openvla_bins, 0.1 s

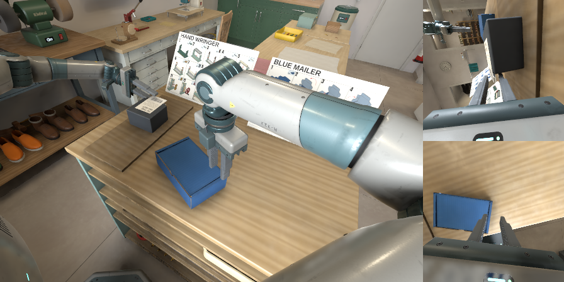R 20 74 547, 2 68 73, 61 57 -55, 38. L -249 -191 890, 85 50 -15, -24 63 74, 30. Base. Camera 576, 6 -72 -69

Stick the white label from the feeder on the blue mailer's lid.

128 128 128 128 128 128 75 128 128 127 128 128 128 0 128 128 128
